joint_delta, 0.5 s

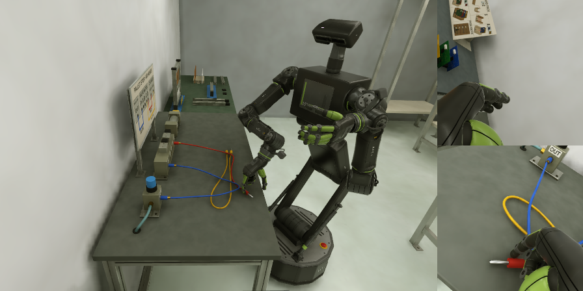R joints 57 2 -78 84 23 -86 98, 496 101 864, -1 24 -97, 95 -30 -8, 49, tips 15 3 124, 15 91 125, 6 43 74, -10 40 66, -22 39 59. L joints 29 24 21 131 46 -77 103, 499 279 1260, 64 -76 13, -76 -60 25, 96, tips 15 12 123, 21 -106 124, 4 -106 125, -13 -107 122, -28 -104 102. Torso joints 454. Base. Camera 1083 716 1540, -47 -73 -49, -85 52 4

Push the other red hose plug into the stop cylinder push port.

R506513504524505504482499t501500500i500499500m500500499r500500500l501500500 L500500499500499500500500 B500500500
